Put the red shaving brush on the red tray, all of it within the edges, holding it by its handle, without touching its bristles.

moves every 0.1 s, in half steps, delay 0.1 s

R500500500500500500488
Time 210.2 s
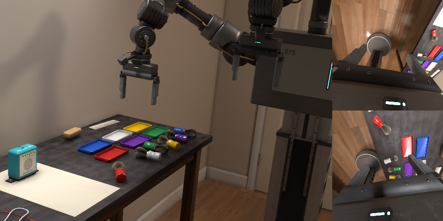C515 R484596629500600500411500545110e491502685 L568561574500600500411500545110e635481580

R497504488500496500500
R492512471500490500477
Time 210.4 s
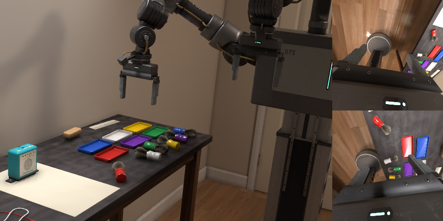C515 R484596628500600500411500545106e491502685 L568561574500600500411500545110e635481580

R488518455500480500500
R485522448500470500488
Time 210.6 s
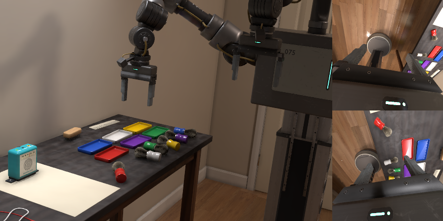C515 R483597625500600500409500541087e491501682 L568561574500600500411500545110e635481580

R485524446500462500500
R485526446500460500489
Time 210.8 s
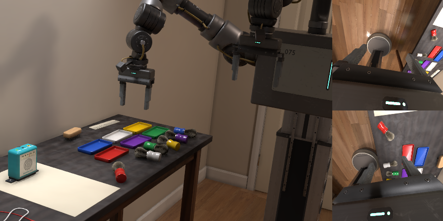C515 R481599620500600500405500530075e490501676 L568561574500600500411500545110e635481580

R485526448498460501500
R485528448498460501488
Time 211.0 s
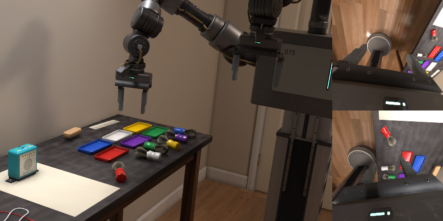C515 R480602614501600501401500517064e491502670 L568561574500600500411500545110e635481580

R486532450498460501500
R486536450500460500500
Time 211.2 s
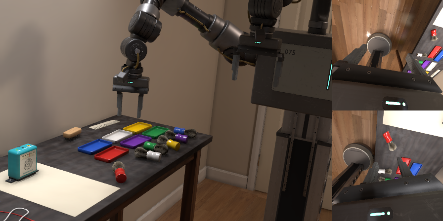C515 R478605609500600500400500503052e491503664 L568561574500600500411500545110e635481580

R486538456500466500500
R489542461498470501500
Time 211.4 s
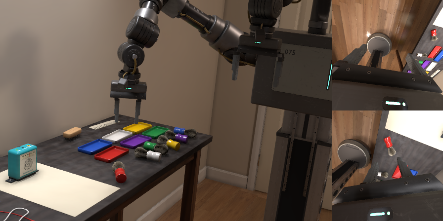C515 R477609604501600501401501489052e491505657 L568561574500600500411500545110e635481580

R493542473498480501500
R496538484
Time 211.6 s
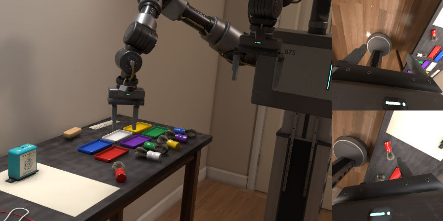C515 R476613600500600500402501479052e491507652 L568561573500600500411500545110e635481580

R500526494
R499512498
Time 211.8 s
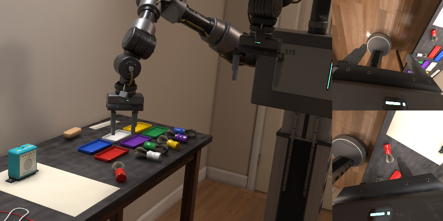C515 R475617599501600500403501477052e491510649 L568561574500600500411500545110e635481580

hold
hold
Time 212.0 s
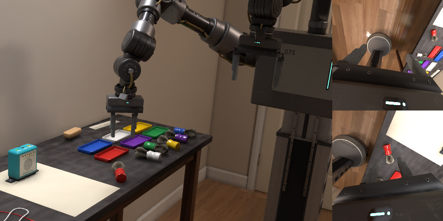C515 R475618599500600500403500477052e491511648 L568561574500600500411500545110e635481580

hold
R500504500 L502504499
R500516500e500516500 L502516499e500516500
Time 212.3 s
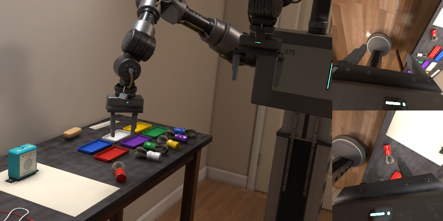C515 R475618599500600500403500478052e491511649 L568561574500600500411500545110e635481580

R500534500e500534500 L500534500e500534500
R500550500e500548500 L500550500e499548498
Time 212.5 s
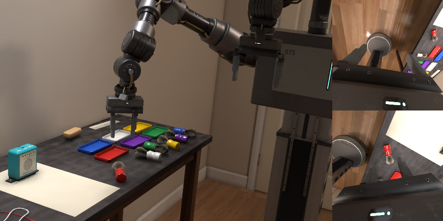C515 R475619599500600500403500478052e490512648 L568562574500600500411500545110e635482580

R500554500e499552498 L500554500e499550496
R500552500e499550498 L500552500e499548498
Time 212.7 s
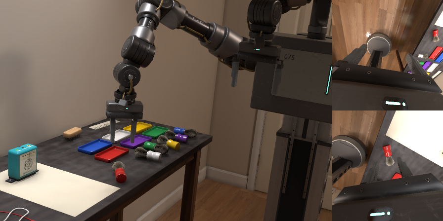C515 R475624599500600500403500478052e490517648 L568567574500600500411500545110e635487580

R502546499e500548500 L500548500e500546500
R503544501e500546500 L503546501e500546500
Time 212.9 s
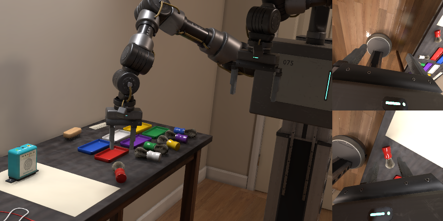C515 R475630599500600500403500478052e490522648 L568573574500600500411500545110e635492579

R503544501e500546500 L503544501e500546500
R500542500e501544502 L500540500e501544502
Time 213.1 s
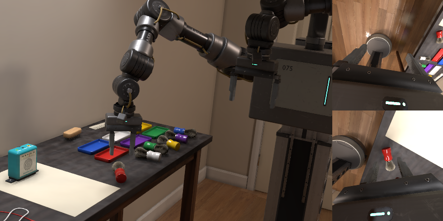C515 R475634599500600500403500478052e490527648 L568577574500600500411500545110e635497579

R500530500e501534504 L500528500e502538506
L500514500e502520506
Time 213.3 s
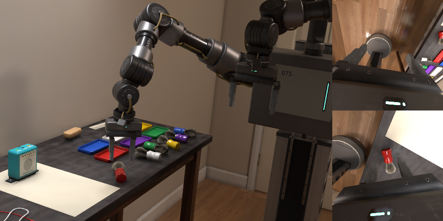C515 R475639599500600500403500478052e490531648 L568582574500600500411500545110e635501579

hold
hold
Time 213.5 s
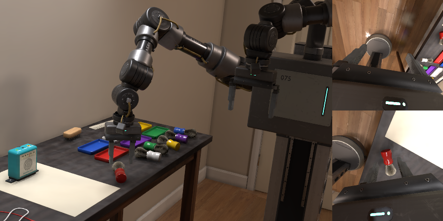C515 R475641599500600500403500478052e491534649 L568584574500600500411500545110e635504580

hold
hold
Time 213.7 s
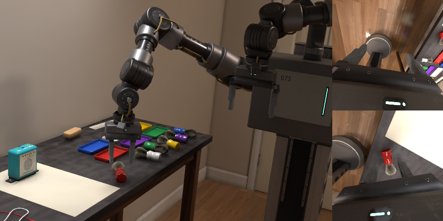C515 R475640599500600500403500478052e491533649 L568583574500600500411500545110e635504580

R499504498
R500516500
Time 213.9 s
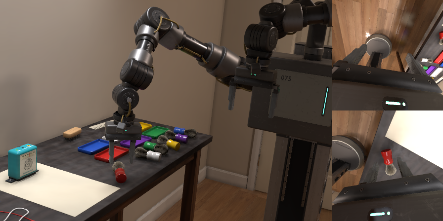C515 R475640599500600500403500478052e491533649 L568584574500600500411500545110e635504580

R503530501
R503540501
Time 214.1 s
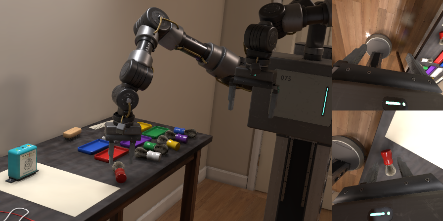C515 R475641599500600500403500478052e490534648 L568584574500600500411500545110e635504580

R503540501
R501536502
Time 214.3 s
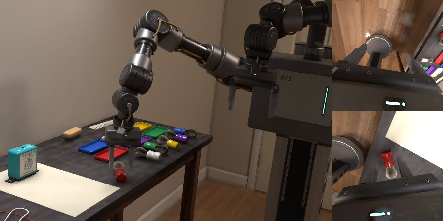C515 R476645599500600500403500478052e490536647 L568583574500600500411500545110e635504580

R501530502
R500522500
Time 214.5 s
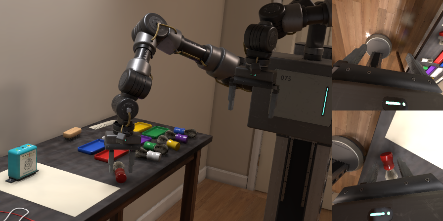C515 R476649599500600500403500478052e489539646 L568584574500600500411500545110e635504580

R500516500
hold
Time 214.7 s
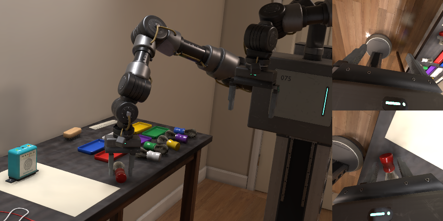C515 R475652599500600500403500478052e489540646 L568584574500600500411500545110e635504580

hold
hold
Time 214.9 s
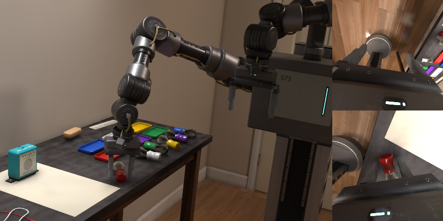C515 R475653599500600500403500478052e489541645 L568584574500600500411500545110e635504580

R500500500500500500460
R500500500500500500460
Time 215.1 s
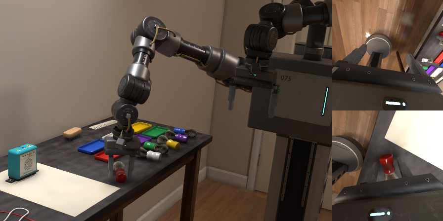C515 R475653599500600500403500478052e489541645 L568584574500600500411500545110e635504580

R500500500500500500460
R502500499500500500464
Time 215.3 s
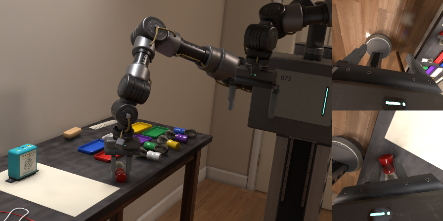C515 R475653599500600500403500478033e489541645 L568584574500600500411500545110e635504580

hold
hold
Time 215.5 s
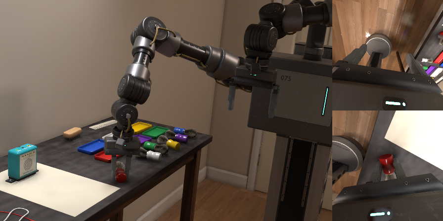C515 R475653599500600500403500478032e489541645 L568584574500600500411500545110e635504580

hold
hold
R500478500
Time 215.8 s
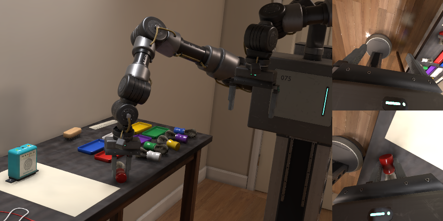C515 R476653599500600500403500478032e489541645 L568584574500600500411500545110e635504580

R499454503
R497432510500504500500
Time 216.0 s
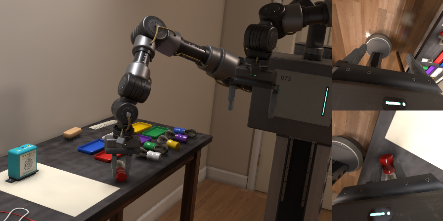C515 R475650599500600500403500478032e489541646 L568584574500600500411500545110e635504580

R494424522500510500500
R486440545500520500500
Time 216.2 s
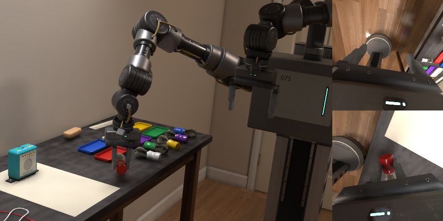C515 R475643600500600500402500479032e489536648 L568584574500600500411500545110e635504580

R477466565500528500500
R472488580502534499500
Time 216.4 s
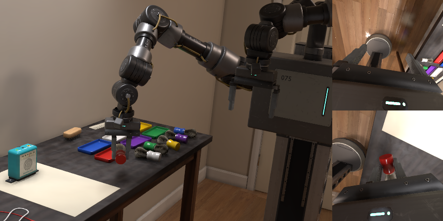C515 R474638605500600499401500487032e489532654 L568584574500600500411500545110e635504580

R470496586502536499500
R472498585500538500500
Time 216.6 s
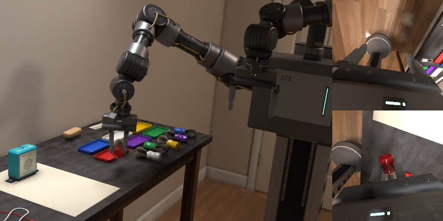C515 R471637614500600500400500499032e488532662 L568584574500600500411500545110e635504580

R471498583500538500500
R472498585503538501500
